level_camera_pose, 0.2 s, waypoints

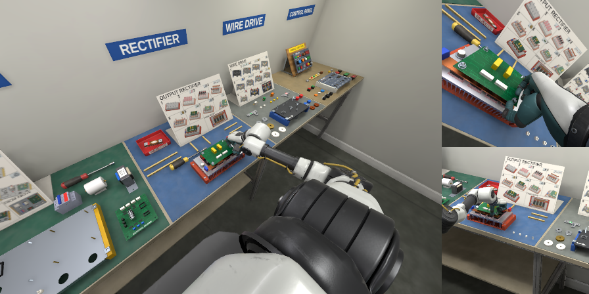R 60 620 538, -5 100 6, -66 -7 75, 10, tips 28 28 107, 18 63 108, 7 43 74, -10 40 66, -21 39 60. Base. Head -40 48. Camera 699, 0 74 67, 100 0 0
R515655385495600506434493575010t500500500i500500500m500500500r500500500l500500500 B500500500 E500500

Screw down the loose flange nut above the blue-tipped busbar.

R515654385493600504416492554000t500506497r500500499
